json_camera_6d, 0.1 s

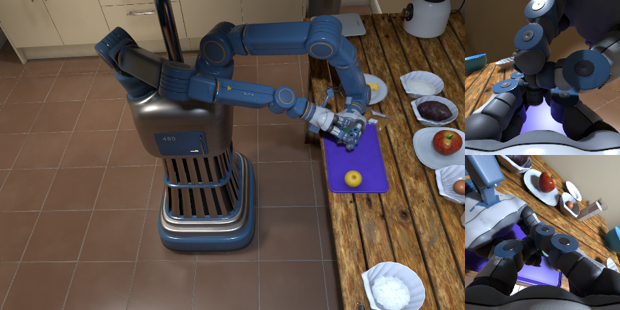R 344 -86 1224, 91 36 20, 9 31 -95, 0, tips 0 -11 116, 18 -6 111, -21 22 116. L 348 -54 1251, -41 71 -57, -89 -18 42, 7, tips 0 6 117, 12 -23 124, -16 -23 124. Camera 1035, -9 -64 -76
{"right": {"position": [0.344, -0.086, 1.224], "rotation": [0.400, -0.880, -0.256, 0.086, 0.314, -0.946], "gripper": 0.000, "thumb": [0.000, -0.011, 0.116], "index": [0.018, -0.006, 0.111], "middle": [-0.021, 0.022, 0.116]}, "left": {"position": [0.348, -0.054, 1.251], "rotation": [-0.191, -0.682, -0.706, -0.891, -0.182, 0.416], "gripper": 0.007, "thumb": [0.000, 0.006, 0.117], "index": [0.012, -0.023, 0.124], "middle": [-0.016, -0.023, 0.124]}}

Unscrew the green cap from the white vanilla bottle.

{"right": {"position": [0.343, -0.083, 1.225], "rotation": [0.398, -0.884, -0.247, 0.093, 0.307, -0.947], "gripper": 0.000, "thumb": [-0.007, 0.008, 0.100], "index": [0.015, -0.011, 0.107], "middle": [0.002, 0.004, 0.105]}, "left": {"position": [0.348, -0.056, 1.251], "rotation": [-0.191, -0.683, -0.705, -0.887, -0.187, 0.422], "gripper": 0.000, "thumb": [0.000, -0.027, 0.081], "index": [0.007, -0.001, 0.115], "middle": [-0.004, 0.010, 0.105]}}
